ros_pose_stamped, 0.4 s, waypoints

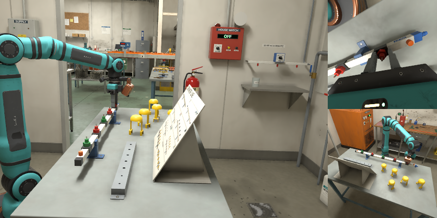R 345 437 90, 0 0 -100, 0 100 0, 32. Camera 865 -1007 446, -16 96 -24, 98 17 4
pose: {position: {x: 0.3452, y: 0.4368, z: 0.0904}, orientation: {x: -0.002, y: -1.000, z: 0.001, w: 0.001}}
gripper: {position: 0.0315}

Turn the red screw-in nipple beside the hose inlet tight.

pose: {position: {x: 0.3447, y: 0.4367, z: 0.0902}, orientation: {x: 0.492, y: -0.870, z: 0.001, w: 0.001}}
